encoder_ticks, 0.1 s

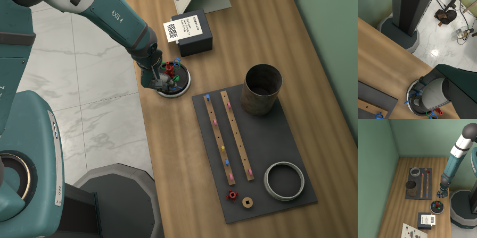R joints -39 45 117 12 -129, 427 249 108, 65 -8 -76, -73 21 -65, 0, tips 15 42 123, 23 52 125, 6 53 125. Torso joints 791. Base. Camera 418 -187 945, 1 36 -93, 97 -22 -8
1607,2560,3384,2185,581,0,15,42,123,23,52,125,6,53,125,791,0,0,2048

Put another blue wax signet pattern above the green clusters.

1588,2561,3373,2227,498,0,16,47,122,22,47,124,6,50,123,791,0,0,2048
